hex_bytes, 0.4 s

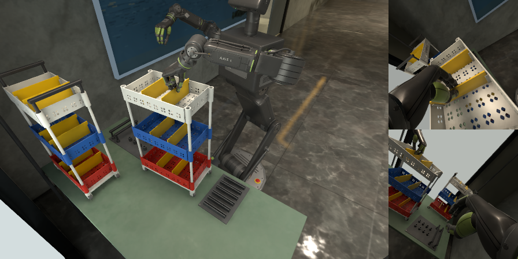R -197 418 1317, -20 92 -34, -46 -39 -80, 25, tips 15 27 124, 24 67 125, 6 67 125, -10 40 66, -22 39 60. L -85 435 782, -1 100 4, 87 3 -50, 0, tips 14 -40 124, 23 -54 126, 6 -55 125, -10 -44 55, -22 -42 50. Base. Camera 1002, -2 64 76, 100 2 0

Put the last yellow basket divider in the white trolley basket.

68865FA6685872AC0D9F68007DA8008008278008078208008008008008008008007FF8017D3800800800E787F18E582B81474A81F80375D82380180880E800800800800800800
